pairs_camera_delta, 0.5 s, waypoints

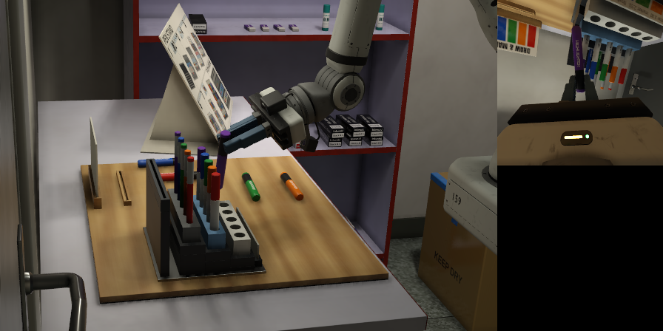R -35 -40 1367, -87 44 -23, 46 56 -69, 15. Base. Camera 630, 4 -93 -36

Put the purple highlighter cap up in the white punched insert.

position x=+2 y=+7 z=-4 rotation rx=-13.4 ry=+12.8 rz=+1.7 grip=-15 | base forward=+0 left=+0 turn_left=+0.0
